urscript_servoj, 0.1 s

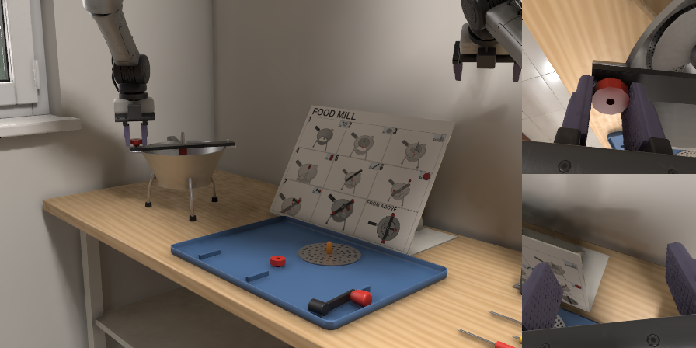R joints -2 16 -34 138 -15 -90 34, 385 -132 377, 72 -1 -70, -1 -100 0, 94. L joints 41 71 -83 59 99 -48 19, 370 673 191, 1 -1 -100, 57 -82 1, 29. Torso joints 774. Base. Camera -881 -168 447, 90 37 -23, 37 -93 0
servoj([-0.0306, 0.2720, -0.5863, 2.4089, -0.2670, -1.5781, 0.5934]) # right
rq_move(0) # right
servoj([0.7105, 1.2376, -1.4521, 1.0378, 1.7268, -0.8295, 0.3253]) # left
rq_move(177) # left
set_torso([0.774])
set_base([0.000, 0.000, 0.0000])

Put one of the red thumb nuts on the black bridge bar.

servoj([-0.0298, 0.2719, -0.5861, 2.4096, -0.2667, -1.5792, 0.5929]) # right
servoj([0.7224, 1.2345, -1.4722, 1.0258, 1.7443, -0.8274, -0.0197]) # left
rq_move(255) # left
set_base([0.000, 0.000, 0.0002])
